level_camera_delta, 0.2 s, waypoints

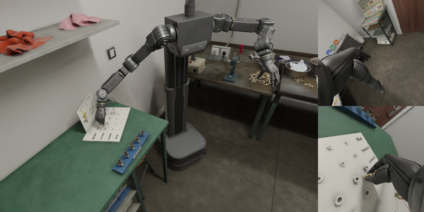R -439 839 862, -17 98 -1, 10 1 -100, 0, tips 12 31 105, 13 47 106, 6 36 61, -8 34 54, -18 33 49. L 578 564 862, 0 100 0, -44 0 90, 81, tips 13 10 103, 18 -89 104, 3 -90 105, -11 -90 102, -24 -88 86. Base. Camera 880, -4 64 77, 100 6 0

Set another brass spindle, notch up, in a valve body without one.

R499500500t501506498i501493498m500500497r500500498l501500498 L500500500 B500500500
